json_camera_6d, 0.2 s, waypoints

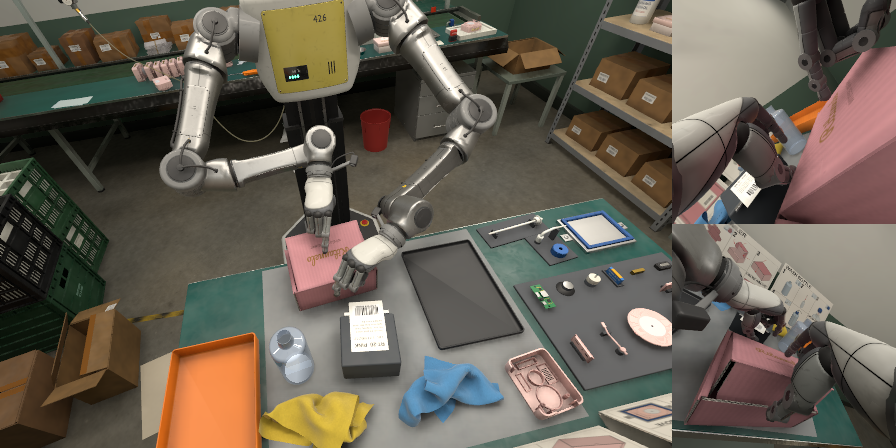R -22 32 809, 6 86 51, -9 51 -85, 58, tips 10 -1 134, 16 100 136, 7 47 80, -11 43 72. L 21 149 741, -35 86 36, 66 -4 75, 25, tips 14 -20 134, 17 -75 136, 7 -47 80, -11 -43 71. Base. Camera 733, -9 -69 -72
{"right": {"position": [-0.022, 0.032, 0.809], "rotation": [0.994, -0.008, -0.112, -0.091, 0.514, -0.853], "gripper": 0.058, "thumb": [0.010, -0.001, 0.134], "index": [0.016, 0.100, 0.136], "middle": [0.007, 0.047, 0.080], "ring": [-0.011, 0.043, 0.072]}, "left": {"position": [0.021, 0.149, 0.741], "rotation": [-0.662, -0.501, 0.557, 0.660, -0.038, 0.751], "gripper": 0.025, "thumb": [0.014, -0.020, 0.134], "index": [0.017, -0.075, 0.136], "middle": [0.007, -0.047, 0.080], "ring": [-0.011, -0.043, 0.071]}, "base": [0.000, 0.000, 0.000]}

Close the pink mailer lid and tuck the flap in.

{"right": {"position": [-0.028, 0.011, 0.826], "rotation": [0.994, -0.008, -0.112, -0.093, 0.499, -0.862], "gripper": 0.070, "thumb": [0.009, -0.009, 0.133], "index": [0.016, 0.109, 0.135], "middle": [0.007, 0.047, 0.080], "ring": [-0.011, 0.043, 0.071]}, "left": {"position": [0.042, 0.139, 0.728], "rotation": [-0.686, -0.492, 0.536, 0.618, -0.006, 0.786], "gripper": 0.024, "thumb": [0.014, -0.022, 0.135], "index": [0.016, -0.076, 0.136], "middle": [0.007, -0.047, 0.080], "ring": [-0.011, -0.043, 0.070]}, "base": [0.000, 0.000, 0.000]}
